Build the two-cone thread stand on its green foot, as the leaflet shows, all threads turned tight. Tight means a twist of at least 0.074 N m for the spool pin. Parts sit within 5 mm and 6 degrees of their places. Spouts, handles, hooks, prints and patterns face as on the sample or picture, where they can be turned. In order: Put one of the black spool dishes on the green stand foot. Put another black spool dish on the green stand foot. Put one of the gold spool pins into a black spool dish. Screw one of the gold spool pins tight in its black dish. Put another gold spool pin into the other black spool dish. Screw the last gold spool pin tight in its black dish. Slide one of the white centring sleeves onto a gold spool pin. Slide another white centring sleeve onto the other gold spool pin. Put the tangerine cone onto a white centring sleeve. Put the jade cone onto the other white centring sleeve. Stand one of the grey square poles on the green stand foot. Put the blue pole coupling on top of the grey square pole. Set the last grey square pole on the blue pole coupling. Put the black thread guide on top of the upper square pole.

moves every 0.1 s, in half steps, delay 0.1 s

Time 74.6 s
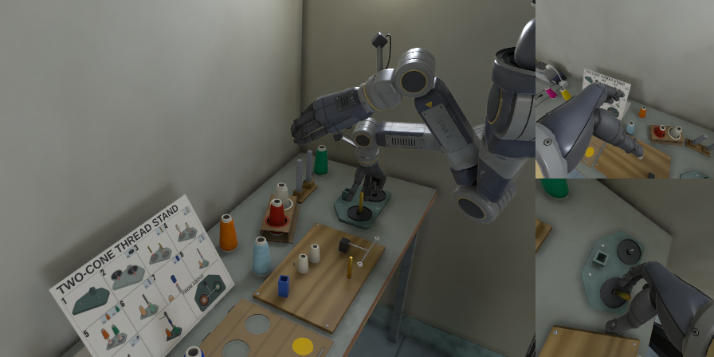C532 R565702547477593470557537573063t518495624i524573625m506573625r490540566l479539560e633640507 L524607473486580558598504519096t515512623i521394624m504394625r487393622l472396602e604631442

R500496500500398500500t498513499
R495500499500396500500
R492500498500400500500t499502500
R492500498500410500500
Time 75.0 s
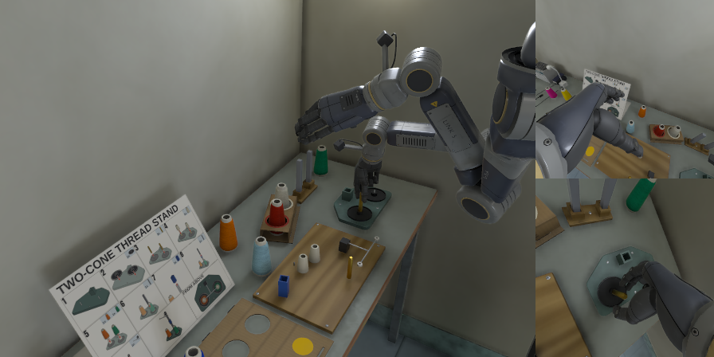C532 R567702547505593462490538592038t516520624i524573625m506573625r490540566l479539560e638641506 L527607473485580558598504519096t515512623i521394624m504394625r487393622l472396602e605631442

R495500496501424502500
R500498496501444502500
R502498496500466500500
R502498499500484500500
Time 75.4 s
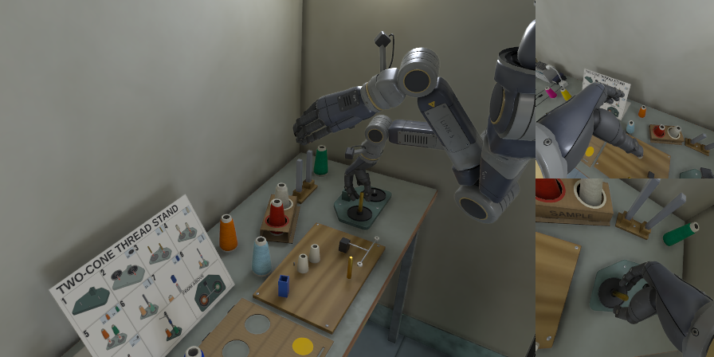C532 R566702547524593471442538572038t515520625i524573625m506573625r490540566l479539560e639641506 L526607473485580558598504519096t515512623i521394624m504394625r487393622l472396602e605631442

hold
hold
hold
Rt500505500i500495500m500495500
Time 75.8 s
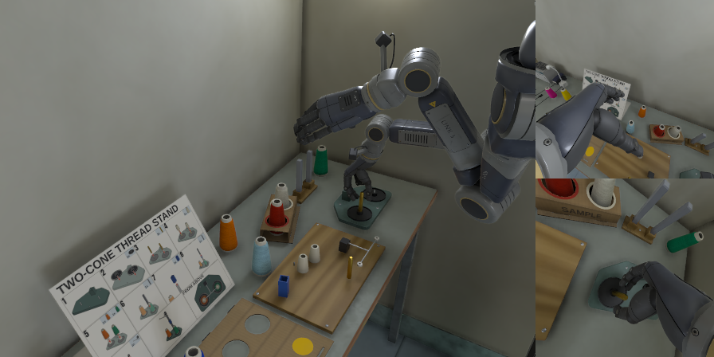C532 R566702547526593473437538568038t515520625i524573625m506573625r490540566l479539560e639641507 L526607473485580558598504519096t515512623i521394624m504394625r487393622l472396602e605631442

R502498496
Rt500505500i500495500m500495500
Rt500505500i500495500m500495500
Rt500505500i500495500m500495500
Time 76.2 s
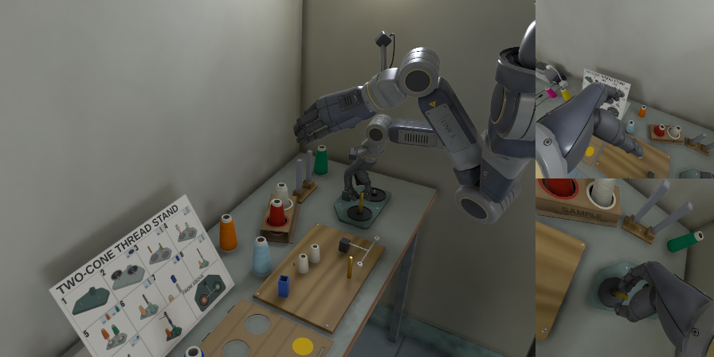C532 R566702547526593473437538568028t515525625i524568625m506568625r490540566l479539560e639641507 L526607473485580558598504519096t515512623i521394624m504394625r487393622l472396602e605631442

Rt500505500i500495500m500495500
Rt500505500i500495500m500495500
Rt500505500i500495500m500495500
Rt500505500i500495500m500495500
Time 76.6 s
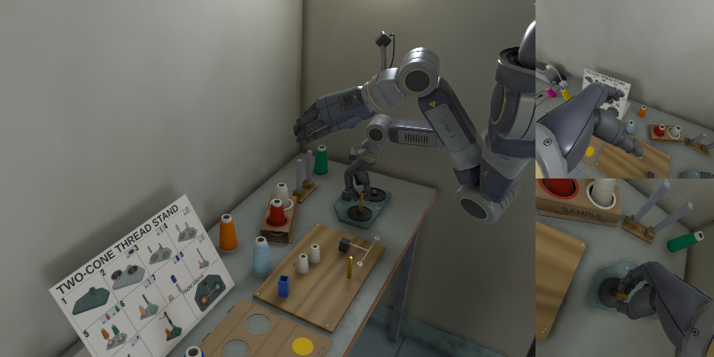C532 R566702547526593473437538568016t515531625i524562626m506562625r490540566l479539560e639641507 L526607473485580558598504519096t515512623i521394624m504394625r487393622l472396602e605631442

Rt500505500i500494500m500495500
Rt500503500i500494500m500495500
Rt500507498i499496499m500497499
Rt502523491i497490496m499490495r500500498l500500498
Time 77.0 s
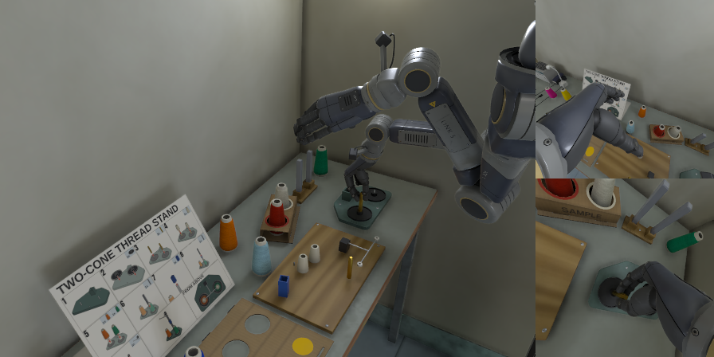C532 R566702547526593473437538568008t515534625i524557626m506557626r490540566l479539560e639641507 L526607473485580558598504519096t515512623i521394624m504394625r487393622l472396602e605631442

Rt505536482i496484492m499484490r500500497
Rt506540477i496481490m499481488l501500497
Rt505540478i495479490m498480488r500500497
R501498497500512500500t505539478i495479490r500500497l501501497
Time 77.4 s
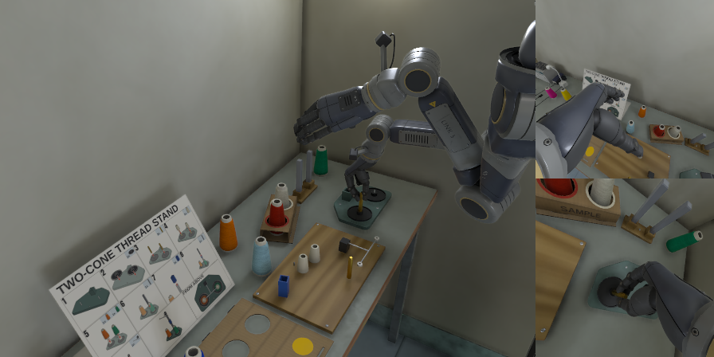C532 R567702547526593473437537568004t516537624i524556625m507556625r490540564l479539557e640641506 L526607473485580558598504519096t515512623i521394624m504394625r487393622l472396602e605631442

R499498503500536500500m500489494
R499498505500564500500i493483492r499500497l500500498
R501498506500586500500l500500498
R504496507500600500500i493483492m500491495r500501497l500500498e488498507
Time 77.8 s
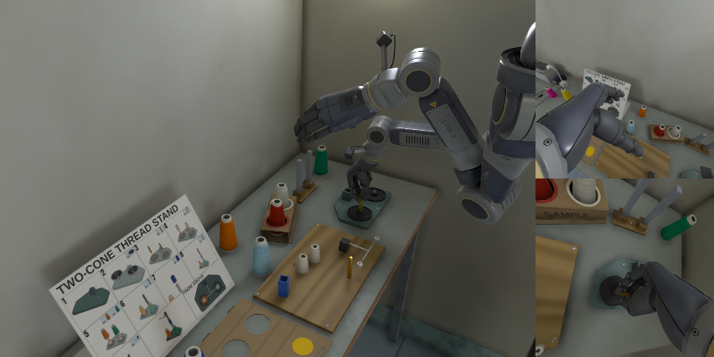C532 R567702546518593467456538582000t514541623i526553624m504547620r490540560l479540554e639641505 L526607473485580559598504519096t515512623i521394624m504394625r487393622l472396602e605631442

R502496508500604500500i493488494l500501498
R503498510502606499500t506533481m500490494r500501498
R503496510502606499500t506533481i493488494l500501499
R506496510502606499500m499489494r499501499l500501499
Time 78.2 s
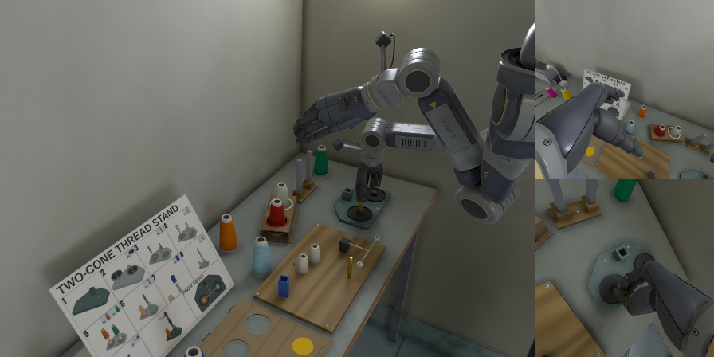C532 R567702545491592463523538589000t515544622i526548623m506548621r490541557l479541552e637640506 L526607473485580559598504519096t515512623i521394624m504394625r487393622l472396602e604631442

R509498508502606499500
R516498507502608499500i495487493m500488494r500501499
R518498503500608500500r500501499
R519498501499604498500i496487493
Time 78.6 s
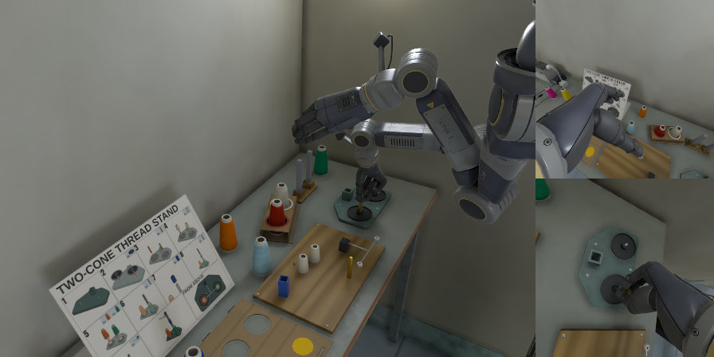C532 R565702545467592480579538548000t513546622i523547623m505548621r490542556l478542551e630639507 L525607473486580559598504519096t515512623i521394624m504394625r487393622l472396602e604631442

R519498496499596498500m500487493
R519498493499580498500
R518498492499560498500
R520498491500540496500
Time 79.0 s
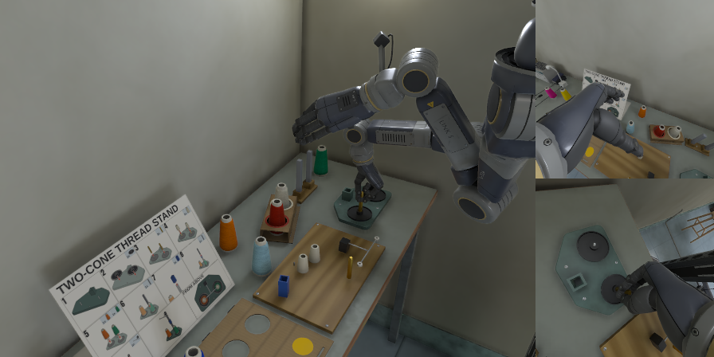C532 R564702547461592505591539488000t513546622i522546623m505549622r490543556l478542551e625637507 L525607473486580558598504519096t515512623i521394624m504394625r487393622l472396602e605631442

hold
hold
R519496489
R519494489t506521488i499496497m500493496r500500502l500500501
Rt503497499i502512502m501509501r500497503l501499503
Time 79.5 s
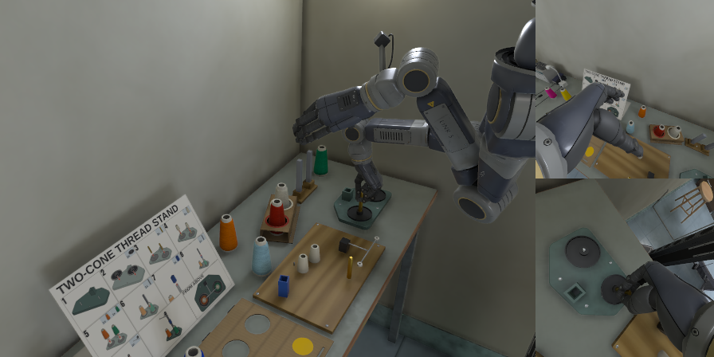C532 R564702547463592510589538474000t513546622i522546623m505550622r490543556l478542551e624637507 L526607473485580558598504519096t515512623i521394624m504394625r487393622l472396602e605631442

R519494489501504497500t502477503i502525503m502522503r500498505l501498507
Rt502474503m500523504r500499504l500498504
Ri501526502m501523503r500500503l500499502
Ri500528502m502521503r500500502l500500502
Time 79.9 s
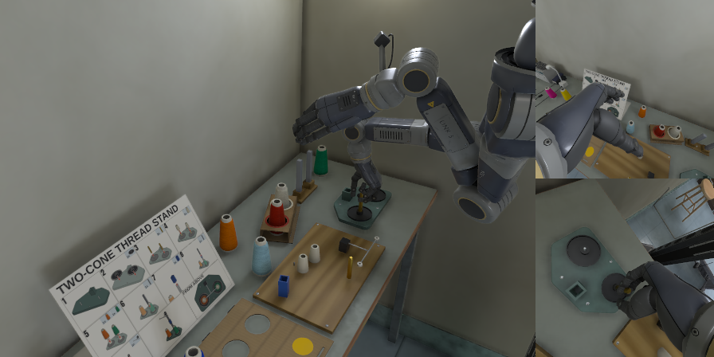C532 R563701547462592511588540474015t515528624i524555623m505561623r490540561l479540556e623637507 L525607473485580558598504519096t515512623i521394624m504394625r487393622l472396602e605631442

Ri500528501m503520502r500500502
R529506486497502495500i499529501m503519502r500500502
R531508487i498529501m503519502r500500502l500500502
Rt500501500i497528502m504516503r500500502
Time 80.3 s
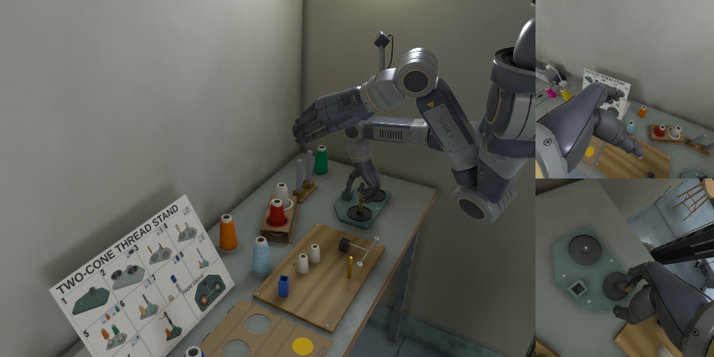C532 R562700548461591512587541474033t515519624i524565623m505571623r490540564l478539558e623637507 L525607473486580558598504519096t515512623i521394624m504394625r487393622l472396602e605631442

R535504485i496528501r500500502l501500501
R535496485i496528501
R538490485i495528500m505514502
R538482485i495528500m505513502
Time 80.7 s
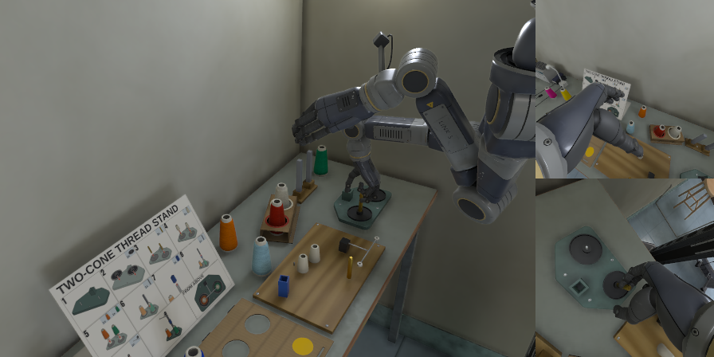C532 R562699548460591512587542474036t515520624i524569624m505574625r490540566l479539560e624637507 L525607473486580558598504519096t515512623i521394624m504394625r487393622l472396602e605631442

R515474494i499501500m502499500
R501482497i502483501m498489499
Ri502481501m498488499
Ri502487500m498492499
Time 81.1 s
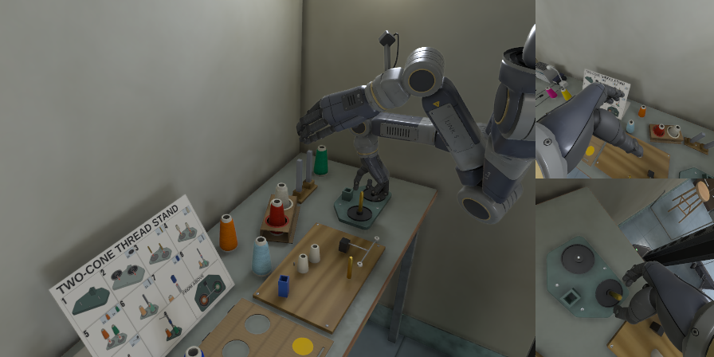C532 R568696546463592511588538472048t515520624i522586626m508581626r490540566l479539560e625637506 L527606473485580559598504519096t515512623i521394624m504394625r487393622l472396602e605631442

hold
hold
hold
L505498497
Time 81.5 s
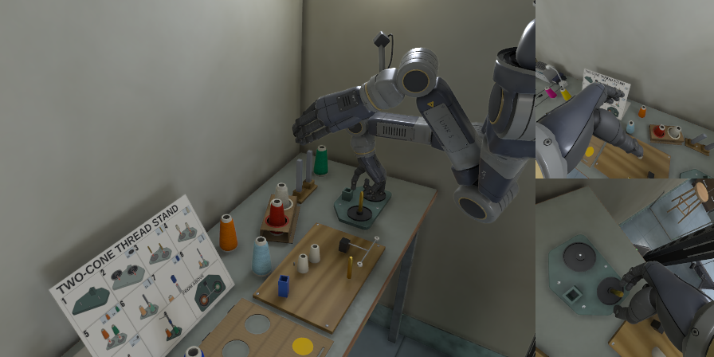C532 R566696546464593511588538472037t515520624i524573626m506573625r490540566l479539560e625637506 L525607473485580558598504519096t515512623i521394624m504394625r487393622l472396602e605631442

R503498498
hold
hold
R502498499
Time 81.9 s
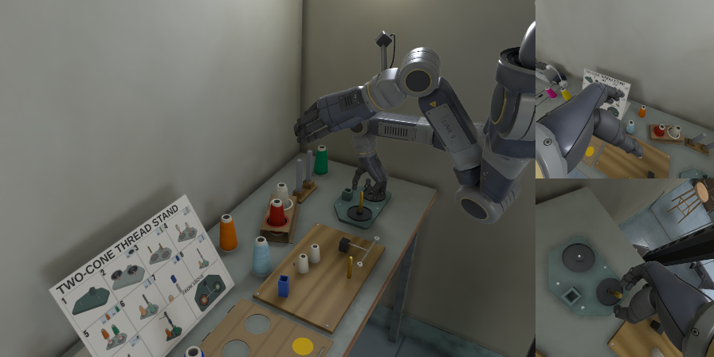C532 R567696546464593511588538472037t515521624i524573626m506573625r490540566l479539560e625637506 L526607473485580558598504519096t515512623i521394624m504394625r487393622l472396602e605631442

hold
hold
R502502499500472500500t500504500i500494500m500495500
R501506502500442500500e514502508
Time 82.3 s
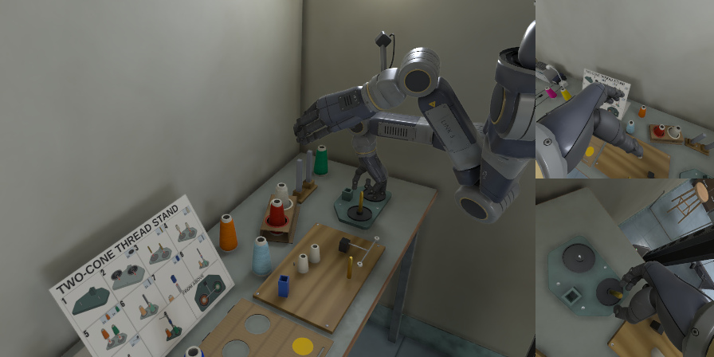C532 R567696546464593511588538472037t515521624i524573626m506573625r490540566l479539560e625637506 L526607473485580558598504519096t515512623i521394624m504394625r487393622l472396602e605631442

R502510503500416500500t500504500i500496500
R501512506500400500500t500503499i499497499m500498499
R500512504500392500500t501512497i499494498m500494498r500500498l500500498
R498512504501390502500t500502500i500499500m500499500r500500499l500499500
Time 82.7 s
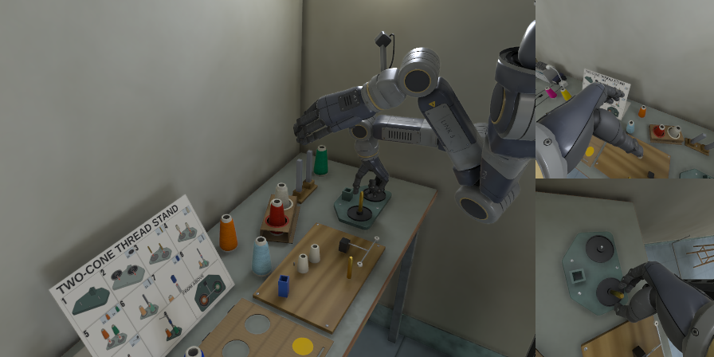C532 R567698546464593489589538525027t515525624i524567625m506568625r490540566l479539560e629638507 L526607473485580558598504519096t515512623i521394624m504394625r487393622l472396602e605631442

R497512502500390500500t501507499i500497500m500497500r500500498l500500499
R495510503500390500500t499495502i500504501m500503501r500500501l500500501
R496510500500390500500
R496508500501390502500
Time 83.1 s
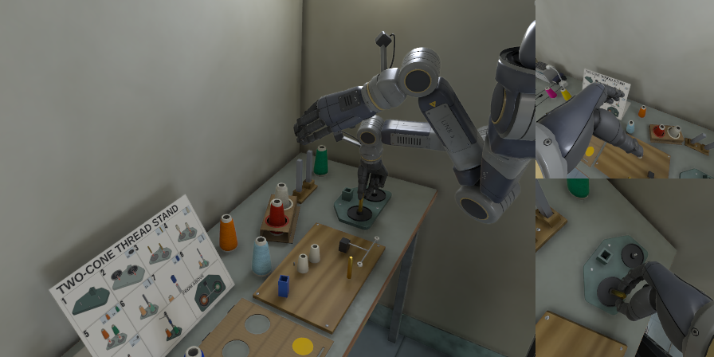C532 R567701546484592466541538583018t516531623i523564625m506565625r490540565l479539559e635640506 L526607473485580558598504519096t515512623i521394624m504394625r487393622l472396602e605631442

R495504499501390502500t500498500
R494500497500392500500
R497498495500400500500
R498498497501412502500
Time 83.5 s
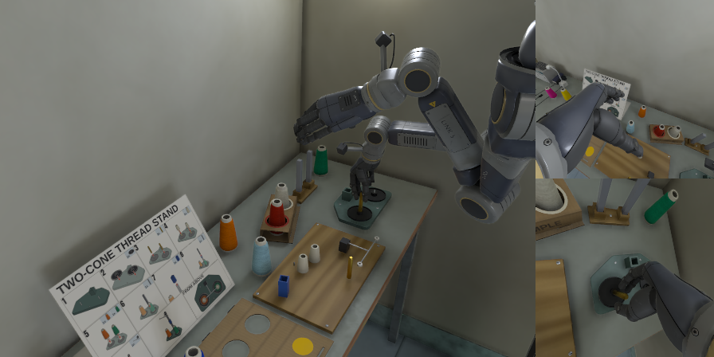C532 R567702547514592464468538586026t515526624i523567625m506567625r490540566l479539560e639641506 L526607473485580558598504519096t515512623i521394624m504394625r487393622l472396602e605631442

R498498497501432502500e505498513
R498498497500454500500
R501500497502476499500
hold
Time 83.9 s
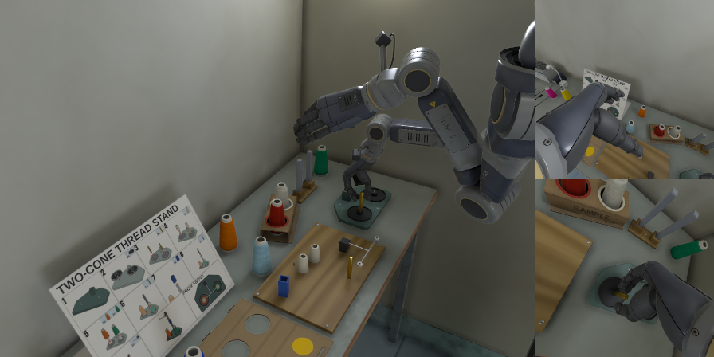C532 R566702547529592476428538559026t515526624i523567625m506567625r490540566l479539560e640640508 L526607473485580558598504519096t515512623i521394624m504394625r487393622l472396602e605631442

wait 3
R502498499
R500498500
hold
hold
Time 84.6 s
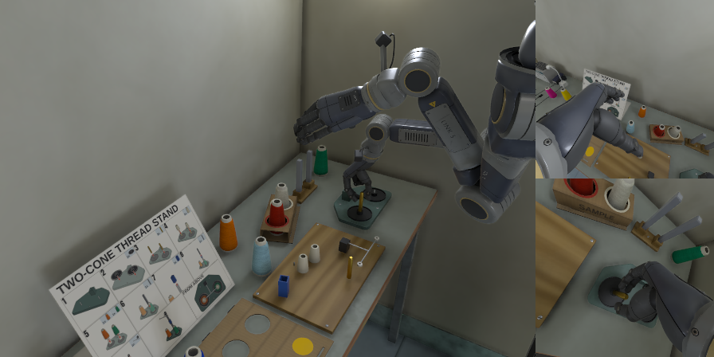C532 R566702547530593478427538556026t515526624i523567625m506567625r490540566l479539560e640640508 L526607473485580558598504519096t515512623i521394624m504394625r487393622l472396602e605631442

hold
Rt500505500i500495500m500496500
hold
Rt500505500i500495500m500495500
Rt500504500i500495500m500495500
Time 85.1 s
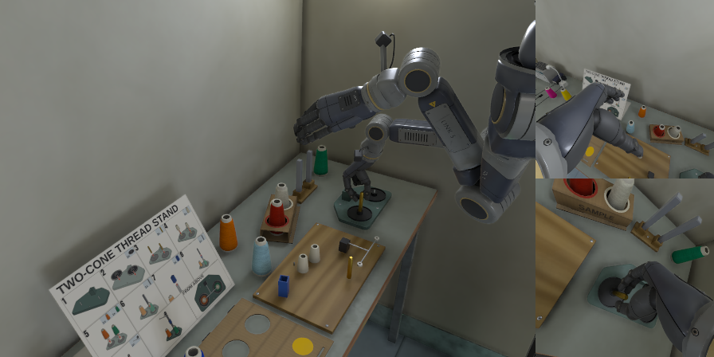C532 R566702547530593478427538557018t515530624i523563625m506564625r490540566l479539560e640640508 L526607473485580558598504519096t515512623i521394624m504394625r487393622l472396602e605631442

Rt500504500i500495500m500495500
Rt500504500i500495500m500495500
Rt500505500i500494500m500495500
Rt500500499i500500499m500495500
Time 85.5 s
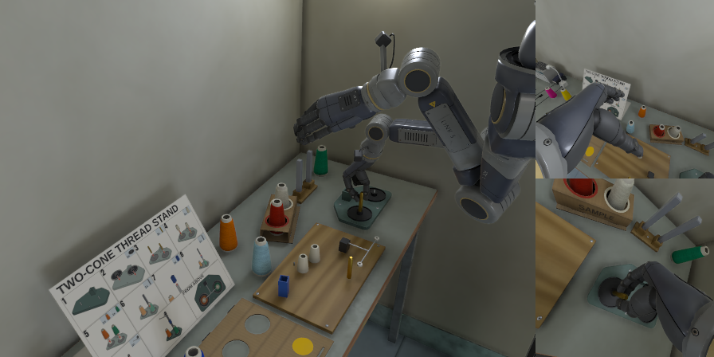C532 R566702547530593478427538557009t515534625i524558626m506558625r490540566l479539560e640640508 L526607473485580558598504519096t515512623i521394624m504394625r487393622l472396602e605631442

Rt500500499m500495500
Rt501517495i498490497m500494497r500500499l500500499
Rt503529489i497483495m499489493r500500497l501500497
Rt503527489i498485495
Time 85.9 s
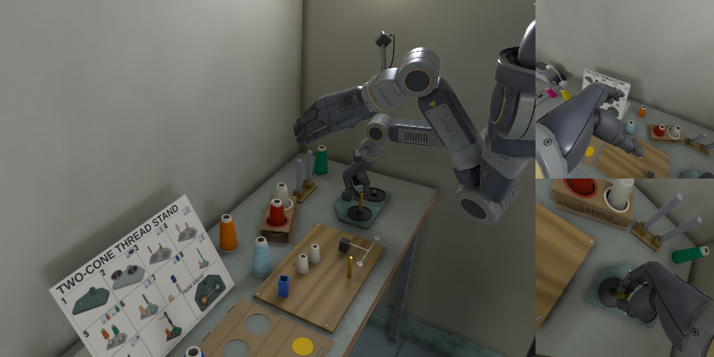C532 R566702547530593478427538557006t515535624i524557626m506555626r490540565l479539559e640640508 L526607473485580558598504519096t515512623i521394624m504394625r487393622l472396602e605631442

Rt503529487i497484493m500489493r500500497l501500497
Ri496483493m500492495r500500497
Rt504532484i495482491m500491495l500500498
Rt504535481i494480490m499490494r500500497l500500498
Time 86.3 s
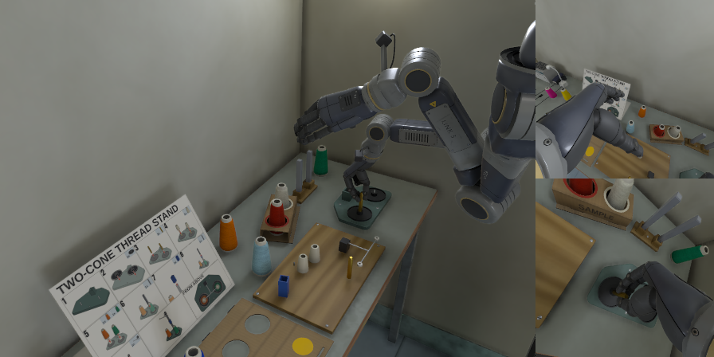C532 R567702547530593478427537557001t515537624i525556626m506551623r490540561l479539556e640640508 L526607473485580558598504519096t515512623i521394624m504394625r487393622l472396602e605631442

R499498498500514500500t505538478i494479489m499488493l500501498
R498498501500538500500t505537479i493483492m499487492r500501497l500501498
R499498503498566501500l500501498
R500498504500588500500l500501498
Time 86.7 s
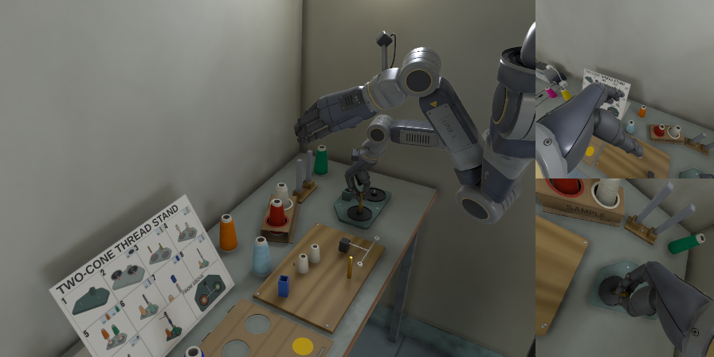C532 R567702546525593472439538569000t514541623i525553625m506553623r490541558l479540553e640641507 L526607473485580559598504519096t515512623i521394624m504394625r487393622l472396602e605631442

R502500508500602500500i495482491r499501499
R504500507500608500500
R506498506500596500500
R506498506500576500500t511532482r500501499l500501499
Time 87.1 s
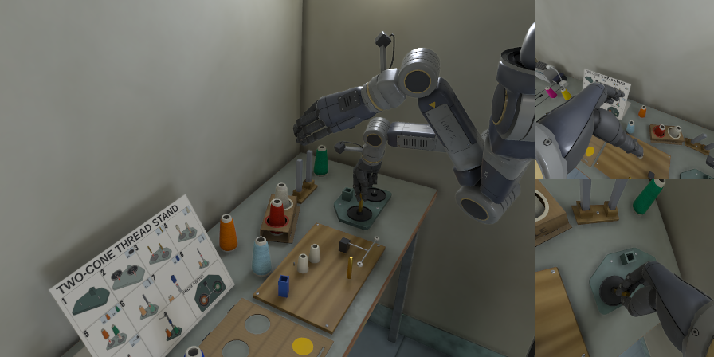C532 R567702545500593462500538593000t508544621i524550624m505555622r490542557l478541552e638641505 L526607473485580559598504519096t515512623i521394624m504394625r487393622l472396602e605631442

R504498507500550500500
R505498509500524500500
hold
hold
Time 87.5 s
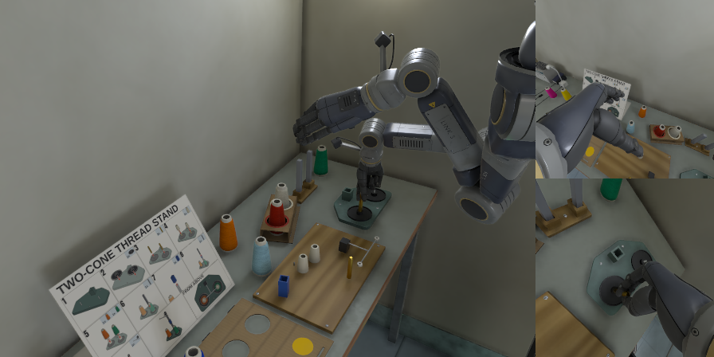C532 R566702545490593464527537589000t507545621i524549624m505555623r490542556l478542551e636640506 L526607473485580559598504519096t515512623i521394624m504394625r487393622l472396602e605631442

hold
R505492509t512526486i496490494m500486494l500499501
R505486509t509507497i499501499m500498499r500499504l501498502
R505478509t508484503i500517502m501512502r500498508l501499505
R506470510t506476504i501519501m501516502l501499505
R507466512t506474503i500519500m501515501l500499503
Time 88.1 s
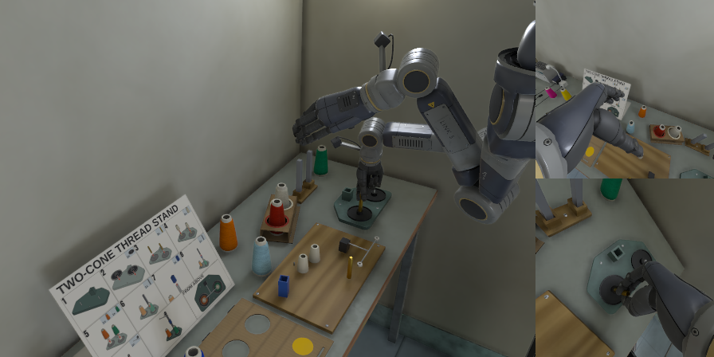C532 R566701545490593463527538588000t510543621i525554624m505561624r490541560l478540553e636640506 L525607473486580558598504519096t515512623i521394624m504394625r487393622l472396602e605631442

R508466514t501487501i500518500m502511501r500500502l500500502
R504480502t501496500i498507500m500503500r500500502l500500502
R500488500t500501500i499500500m500499500r500500502
R499492498m500497500
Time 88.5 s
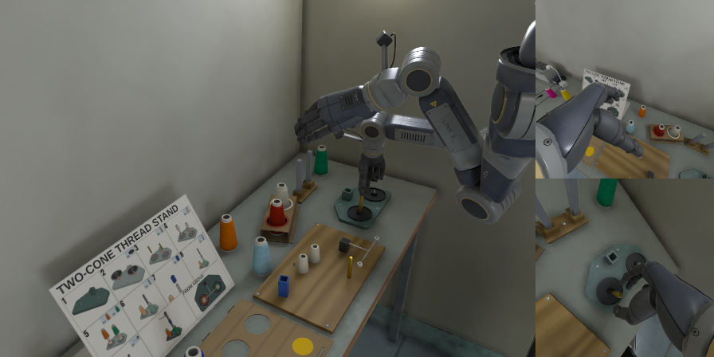C532 R567695547489593464528538588041t515520624i524576625m507576625r490540565l478540557e636640506 L527607473485580558598504519096t515512623i521394624m504394625r487393622l472396602e605631442

Rm500498500l500500501
hold
R501498497
R501496497t499499500i500501500m500501500l501499501
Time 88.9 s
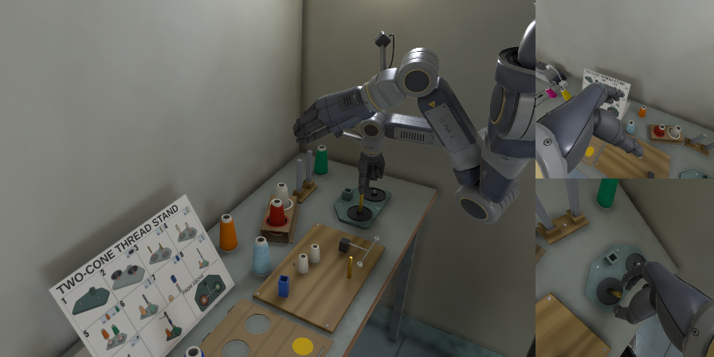C532 R567695547489593464528537588037t516521624i524573625m507573625r490540566l478540559e636640506 L526607473485580558598504519096t515512623i521394624m504394625r487393622l472396602e605631442

R501484497500498500500
R499470494500492500500t500499500
R495464480500482500500
R489466460500472500500
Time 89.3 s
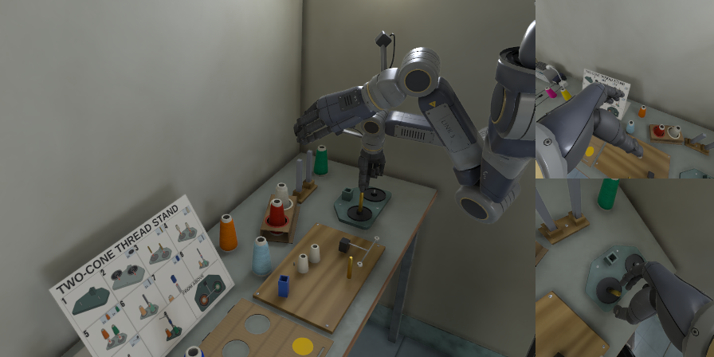C532 R567691546490593464526538589039t515520624i524574625m507574625r490540566l479539560e636640506 L526607473485580558598504519096t515512623i521394624m504394625r487393622l472396602e605631442

R484472444502466499500
R483478434502464499500
R481486430503464501500
R480492426505464501500
